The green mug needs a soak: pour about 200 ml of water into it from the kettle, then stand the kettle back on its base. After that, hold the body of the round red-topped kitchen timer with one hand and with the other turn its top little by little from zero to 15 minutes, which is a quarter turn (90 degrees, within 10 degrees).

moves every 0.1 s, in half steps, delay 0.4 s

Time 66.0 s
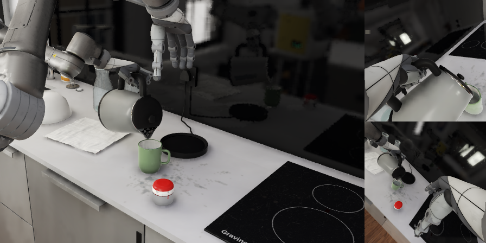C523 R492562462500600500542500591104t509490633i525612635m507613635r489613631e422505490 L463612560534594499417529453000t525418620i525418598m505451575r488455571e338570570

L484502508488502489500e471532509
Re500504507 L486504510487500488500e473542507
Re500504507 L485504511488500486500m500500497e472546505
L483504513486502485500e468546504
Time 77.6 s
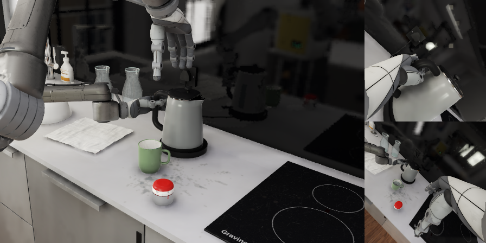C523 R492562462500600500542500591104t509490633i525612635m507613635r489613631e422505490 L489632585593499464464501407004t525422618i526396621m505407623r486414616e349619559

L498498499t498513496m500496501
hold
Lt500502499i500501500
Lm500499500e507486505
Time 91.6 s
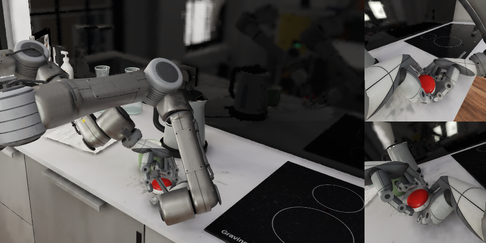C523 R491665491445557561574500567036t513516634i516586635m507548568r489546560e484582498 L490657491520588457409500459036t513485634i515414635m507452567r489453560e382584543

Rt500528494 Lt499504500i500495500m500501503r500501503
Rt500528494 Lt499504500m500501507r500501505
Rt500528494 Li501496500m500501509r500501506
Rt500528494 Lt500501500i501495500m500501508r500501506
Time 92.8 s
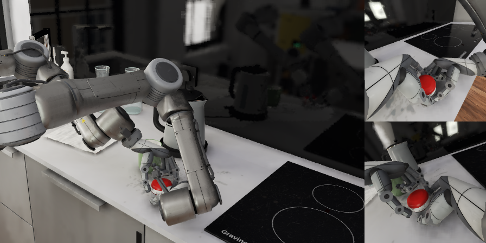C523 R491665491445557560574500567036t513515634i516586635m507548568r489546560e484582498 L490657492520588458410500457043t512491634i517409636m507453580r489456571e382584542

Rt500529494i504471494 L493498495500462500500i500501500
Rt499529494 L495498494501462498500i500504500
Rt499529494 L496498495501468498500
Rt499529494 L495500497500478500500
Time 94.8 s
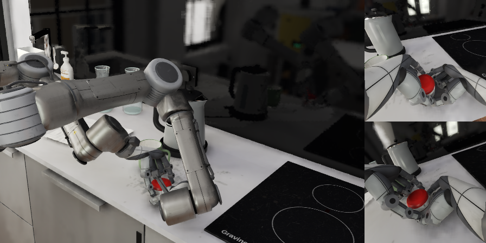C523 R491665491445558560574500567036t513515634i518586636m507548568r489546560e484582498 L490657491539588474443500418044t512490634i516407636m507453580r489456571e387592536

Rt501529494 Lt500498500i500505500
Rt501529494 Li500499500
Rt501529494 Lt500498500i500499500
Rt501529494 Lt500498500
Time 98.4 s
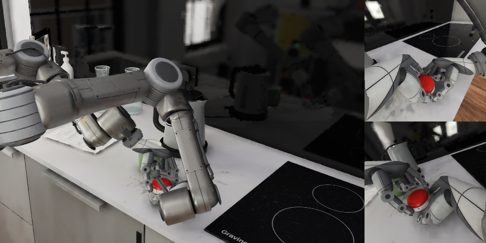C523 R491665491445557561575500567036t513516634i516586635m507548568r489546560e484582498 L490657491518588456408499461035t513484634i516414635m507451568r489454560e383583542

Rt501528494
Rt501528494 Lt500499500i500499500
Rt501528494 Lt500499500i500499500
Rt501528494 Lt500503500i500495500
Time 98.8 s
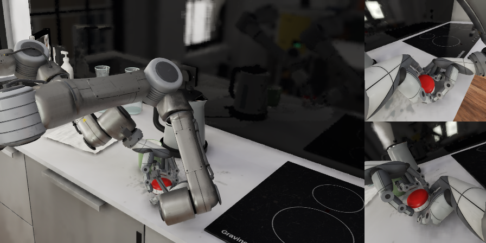C523 R491665491445557561574500567036t513516634i516586635m507548568r489546560e484582498 L490657491518588456408500461036t513485634i516414635m507451568r489454560e383583542

Rt501528494 Lt499504500i500493500m500501505r500502505
Rt501528494 Lt499504500i500493500m500501506r500503507
Rt501528494 Lt500502500i500492500m500500506r500502508
Rt501528494 Lm500500507r500501506
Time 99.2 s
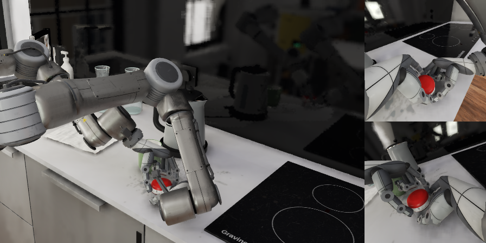C523 R491665491445558561574500567036t513515634i516586636m507548568r489546560e484582498 L490657491518588456408500461040t512488634i516412635m507451568r489454560e382583542

Rt501528494 Lt500499500i500492500
Rt501528494 L498498499500498500500m500501504r500500502
Rt500528494 L498498499500492500500i500491499m500500502
Rt500528494 L497498498500484500500
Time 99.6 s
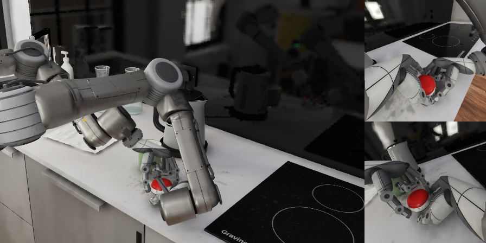C523 R491665491445558560574500567036t513515634i516586636m507548568r489546560e484582498 L490657491518588456408500462044t512491634i516410636m507452574r489457568e382583542

Rt500528494 L496498499500474500500i500490499m500500501
Rt500528494 L496498499501468498500i499491499
Rt500528494 L497498498501466498500i499491499e507524490
Rt500528494 L497500498500466500500i498492499
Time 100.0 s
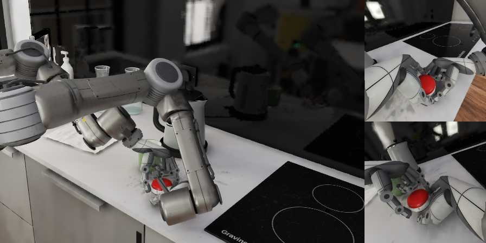C523 R491665491445557560574500567036t513515634i516586635m507548568r489546560e484582498 L490657491519588457408500460043t512491634i517410636m507453579r489457571e382584542

Rt500528494 L496500495500466500500i499500500
Rt500528494 L495498497500466500500i500506501
Rt500528494 L493498495500468500500i500507501e519508477
Rt500528494 L495498497500472500500
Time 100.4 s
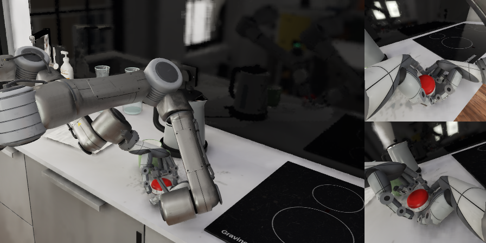C523 R491665491445558560574500567036t513515634i516586636m507548568r489546560e484582498 L490657492529588462420500440048t512491634i516401635m507453580r489457571e383589541

Rt500528494 L497498498503478500500
Rt500528494 L497498498502486501500
Rt500528494 L497498498
Rt500528494
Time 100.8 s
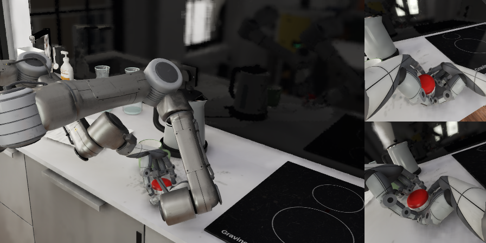C523 R491665491445558560574500567036t513515634i516586636m507548568r489546560e484582498 L490657491536588469436500423045t512491634i516406635m507453580r489457571e386591538

Rt500528494
Rt500528494
Rt500529494 Li500502500
Rt500529494 Lt500498500i500504500
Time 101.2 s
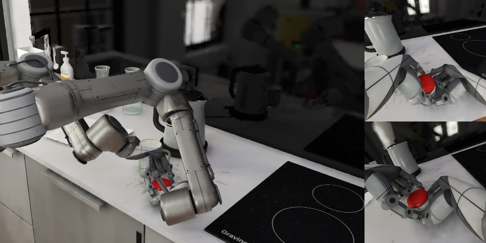C523 R491665491445558560574500567036t513515634i516586636m507548568r489546560e484582498 L490657491538588473443500418044t512491634i516407636m507453580r489457571e387592536

Rt500528494
Rt500528494 Li500504500
Rt500528494 Lt500498500i501500500
Rt500529494
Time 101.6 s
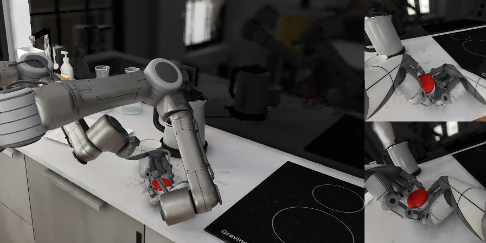C523 R491665491445558560574500567036t513515634i516586636m507548568r489546560e484582498 L490657491538588473443500418043t512490634i516408636m507453580r489457571e387592536

Rt500529494 Li500499500
Rt500529494
Rt500529494 Lt500498500
Rt500529494
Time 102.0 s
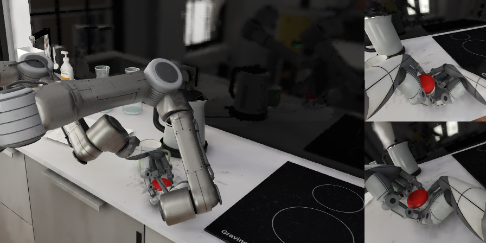C523 R491665491445558560574500567036t513515634i516586636m507548568r489546560e484582498 L490657491538588473443500418041t512489634i516410636m507453580r489457571e387592536

Rt500529494
Rt500529494
Rt500529494
Rt500529494 Lt500499500
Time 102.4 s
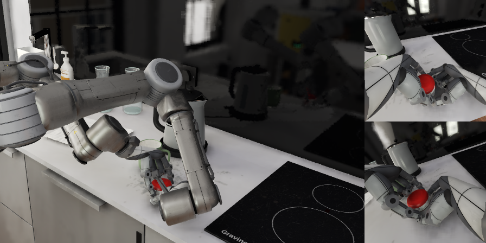C523 R491665491445557560574500567036t513515634i516586636m507548568r489546560e484582498 L490657491538588473443500418041t512488634i516409636m507453580r489457571e387592536

Rt499529494 Lt500498500
Rt499529494
Rt499529494
Rt499529494 Lt500499500
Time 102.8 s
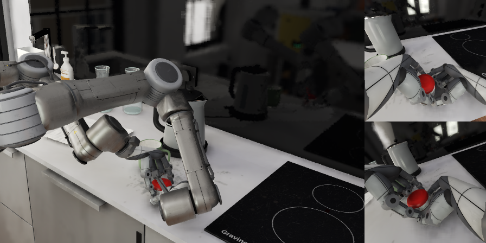C523 R491665491445558560574500567036t513515634i516586636m507548568r489546560e484582498 L490657491538588473443500418040t512487634i516409636m507453580r489457571e387592536

Rt499529494 Lt500499500
Rt499529494 Lt500499500
Rt499529494 Lt500499500
Rt499529494
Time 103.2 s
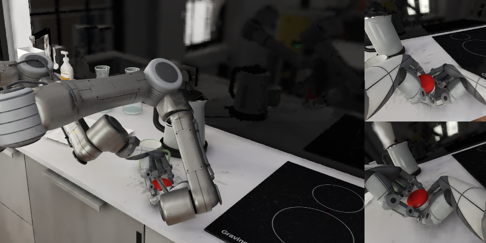C523 R491665491445558560574500567036t513515634i516586636m507548568r489546560e484582498 L490657491538588473443500418038t513486634i516409636m507453580r489457571e387592536

Rt499529494 Lt500499500
Rt499529494 Lt500500499i501503500
Rt499529494 Lt500489498i501514499m500500498r500500498
Rt499529494 Lt501478496i502525496m500500496r500500497
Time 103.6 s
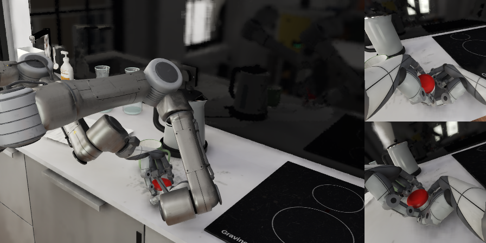C523 R491665491445558560574500567036t513515634i516586636m507548568r489546560e484582498 L490657491538588473443500418038t513485634i516409636m507453580r489457571e387592536

Rt499529494 Lt502473495i503528495r500500497
Rt499529494 Lt501474495m500500497r500500497
Rt499529494 L496496499500502500500t502471494i502529494m500500497r500500497
Rt499529494 L497496500501508498500t502471494i502529494m500500497r500500497
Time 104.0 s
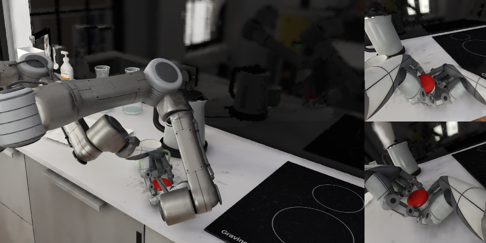C523 R491665491445558560574500567036t513515634i516586636m507548568r489546560e484582498 L490657491538588473443500418035t513484634i516412635m507453579r489457570e387592536

Rt499529494 L497496500501516498500t502472494m500500497r500499497
Rt499529494 L499498502500524500500t502471494m500500497r500499497
Rt499529494 L499498502500530500500t502471494m500500497r500499497e488490516
Rt499529494 L499496502498534499500t502471494m500500497
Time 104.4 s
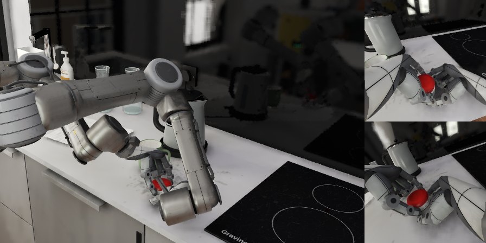C523 R491665491445557561574500567036t513515634i516586636m507548568r489546560e484582498 L490657491538588473442500418034t513483634i517413635m507453575r489457566e387592536

Rt499529494 L499496502498536499500t502471493m500499497r500499498
Rt499529494 L499496502500536500500t502471493
Rt499529494 L499496502501534498500t502471493m500499498r500498499e497480508
Rt499528494 L499496502501534498500t502472494
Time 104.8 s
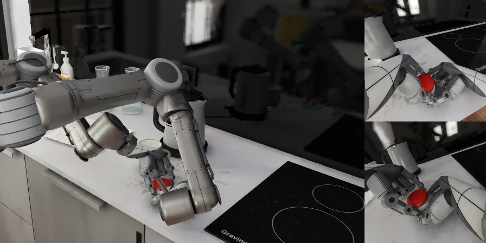C523 R491665491445558561574500567036t513515634i516586635m507548568r489546560e484582498 L490657491534588468431500428034t513483634i516413635m507453571r489456563e385591539

Rt499528494 L499496502500530500500t502472494
Rt499528494 L500496503498522499500t501471494
Rt499528494 L499496502500514497500t501471494
Rt498528494 L499496502501508498500t501471494
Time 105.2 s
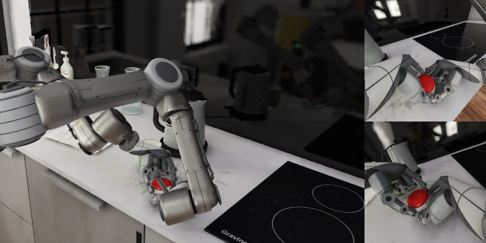C523 R491665491445558561574500567036t513515634i516586635m507548568r489546560e484582498 L490657491525588460416500446034t513483634i516413635m507452568r489454561e382588542

Rt498528494 Lt501471494
Rt498528494 Lt501471494
Rt498528494 Lt501471494
Rt498528494 L497498500500502500500t501471494
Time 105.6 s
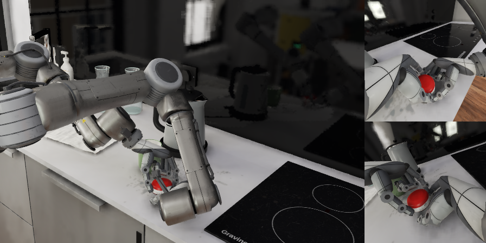C523 R491665491445558561575500567036t513515634i516586635m507548568r489546560e484582498 L490657491519588456408500460035t513484634i516414635m507452567r489453560e382584543

Rt498528494 L497498500500508500500t501471494
Rt498528494 L499498502500514500500t501471494
Rt498528494 L499498502501518498500t501471494
Rt498528494 L499498502501518498500t501471494
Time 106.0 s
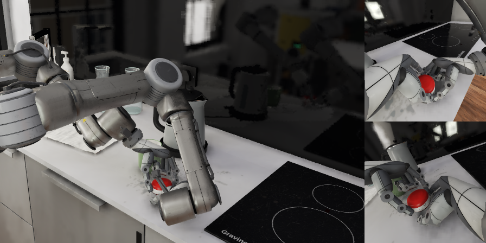C523 R491665491445558561575500567036t513515634i516586635m507548568r489546560e484582498 L490657491518588457408500461035t513484634i516414635m507452567r489453560e382584542

Rt498528494 L499498502501516498500t501470494
Rt498528494 L499496502501512498500t501471494
Rt497528494 Lt501470494i503527495
Rt497528494 Lt501470494
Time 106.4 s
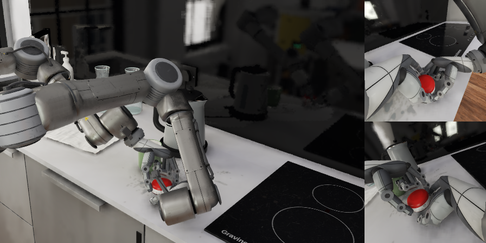C523 R491665491445558561575500567036t513515634i516586635m507548568r489546560e484582498 L490657491515588455405500468035t513484634i516414635m507452567r489453560e383581542

Rt497528494 Lt501470493
Rt497528494 Lt501470493
R498498499500500500500t497528494 L497498498500500500500t501470493
Rt497528494 Lt501470493
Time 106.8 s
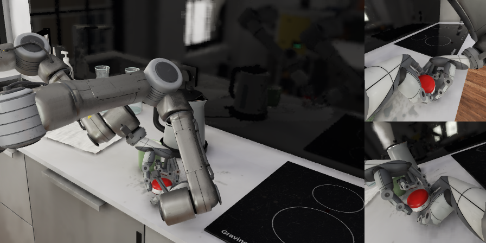C523 R491665491445558561575500567036t513515634i516586636m507548568r489546560e484582498 L490657491511588454403500476035t513484634i516415635m507452567r489453560e384578540

Rt497528494 Lt501470493
Rt497528494 Lt501471494i504528494
Rt498519497i503480497 Lt500481497i502519497
Rt499504500i500495500 Lt500495500i500504500
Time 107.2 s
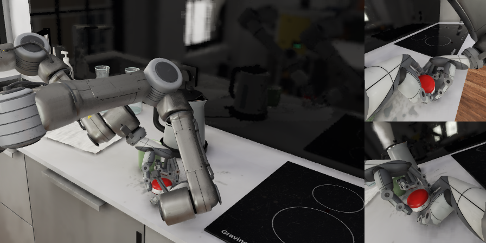C523 R491665491446557561575500566036t513515634i516586636m507548568r489546560e484582498 L490657491511588454403500476035t513484634i516414636m507452567r489453560e384578540

Rt500499500i500501500 Lt500501500i499500500
Li500499500
Rt500500499i500501500 Li500499500
Rt500499500 Lt500500499i500499500
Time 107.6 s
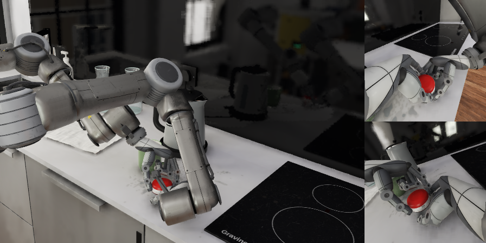C523 R491665491446557561575500566036t513515634i516586636m507548568r489546560e484582498 L490657491511588454403500475035t513484634i516414636m507452567r489453560e384578540

Rt499497500i500503500 Lt499503500i500496500
Rt499494500i500507500m500499505r500498504 Lt499507500i501493500m500501505r500502504
Rt498492500i500510500m500499506r500497507 Lt499510500i501491500m500501506r500501506
Rt498491500i500510500m500500506r500498508 L496498499t499508500i501492500m500500507r500501506
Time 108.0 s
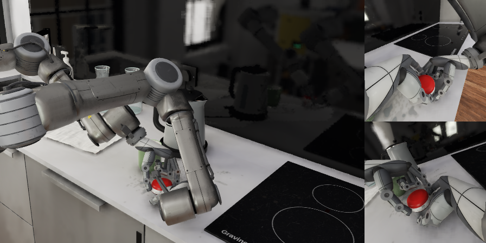C523 R491665491445557561575500567039t512513634i516588636m507548568r489546560e484582498 L490657491511588454403500476038t513486634i516412636m507452567r489453560e384578540

Rt499490500i501511499m500500507r500499506 Li500493500m500500507r500501506
Ri501509499m500500506r500500504 Li500493499m500500506r500502505
R496498499 Li500494499
Rm500500502 Li500494499m500500502
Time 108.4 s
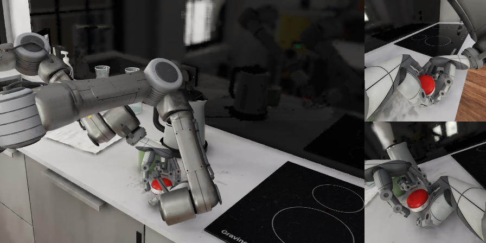C523 R491665491445557561575500567050t511506634i516598636m507547573r489544566e484582498 L490657491511588454403500476049t511495634i516405636m507453573r489455565e384578540

Rr500500501 Lr500500501
Ri501498501
Ri501496501 L497494500
Ri501495502 L497484508
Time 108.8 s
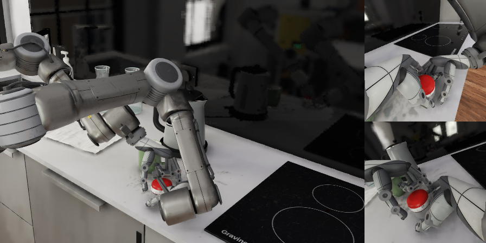C523 R491665491445557561575500567064t510498634i516609634m507547579r489543571e484582498 L490657491511588454403500476054t511498634i516402636m507453579r489457571e384578540

R498494496i500494502 L495472514500496500500i500494499
R504488488500498500500 L492458519501494498500
R512478479i500495501 L488450521501492498500
R522470469i500499500 L484446516500494500500i500501500
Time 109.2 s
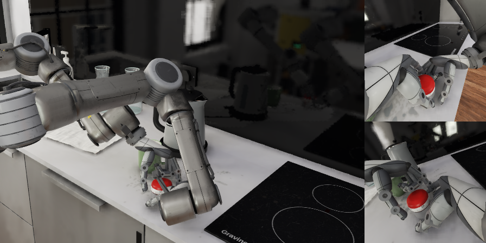C523 R491665491445557561575500567065t510498634i517610634m507547580r489543571e484582498 L490657491511588454403500476054t511498634i516401636m507453580r489457571e384577540

R528464464e530468465 L477438511i500504500
R530460462i499502499e537454452 L469426505500498500500i500505501
R532452462e537442445 L464418502
R534446460e534430443 L464422499
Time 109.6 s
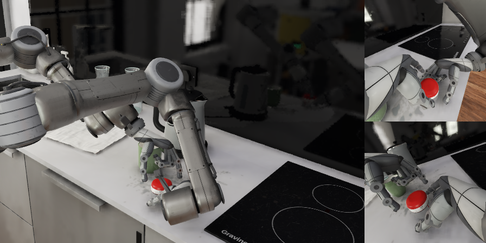C523 R493663488445557560574501567061t510498634i517603636m507547580r489543571e486581496 L489649496514588455404500472057t511498634i516396635m507453580r489457571e380570543

R532444462e530428438 L470432498
R525456469e519446452 L477452498
R515472479e511466468 L484470498
R506486492e506480482 L490486500
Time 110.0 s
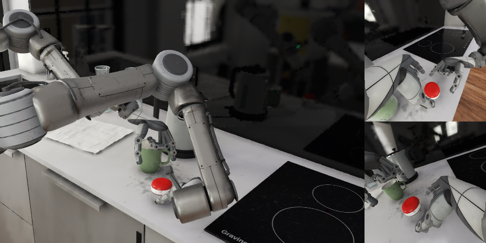C523 R500654480445557561574500567062t510498634i516604635m507547580r489543571e493569486 L483634497515588455405501470055t511498634i516401636m507453580r489457571e374556546

R500494497e502494494
hold
L497498498
hold
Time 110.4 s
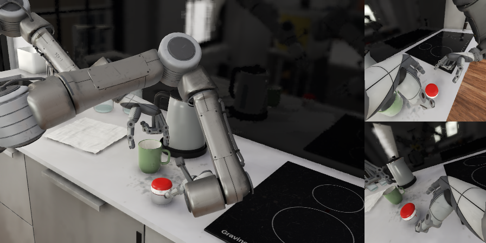C523 R505647475445557561574500567062t510498634i516605635m507547580r489543571e496561479 L480625496514588455405500470054t511498634i516401636m507453580r489457571e371549545

hold
hold
hold
hold
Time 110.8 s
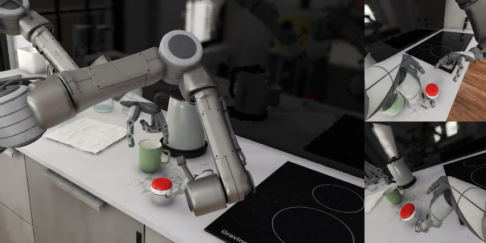C523 R505646475445557560574500567062t510498634i516605635m507547580r489543571e496560478 L479625497514588455404500471054t511498634i516401636m507453580r489457571e371548545

R497498498
hold
hold
hold
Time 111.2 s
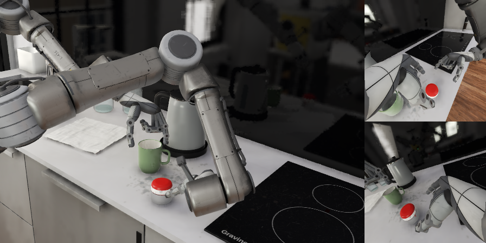C523 R505646475445557560574500567062t510498634i516605635m507547580r489543571e496560478 L479625497514588455404500471054t511498634i516401636m507453580r489457571e371548545

hold
hold
hold
hold
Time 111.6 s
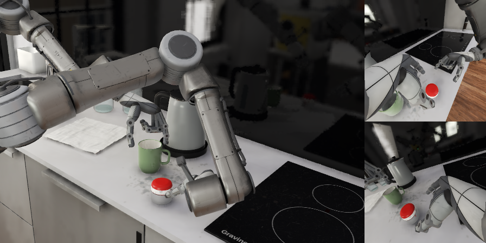C523 R505646475445557560574500567062t510498634i516605635m507547580r489543571e496560478 L479625497514588455404500471054t511498634i516401636m507453580r489457571e371548545

hold
hold
hold
hold
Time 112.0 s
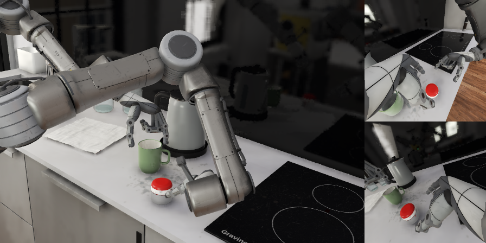C523 R505646475445557560574500567062t510498634i516605635m507547580r489543571e496560478 L479625497514588455404500471054t511498634i516401636m507453580r489457571e371548545

hold
hold
hold
hold
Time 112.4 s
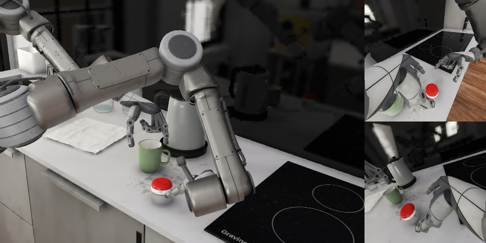C523 R505646475445557560574500567062t510498634i516605635m507547580r489543571e496560478 L479625497514588455404500471054t511498634i516401636m507453580r489457571e371548545

done
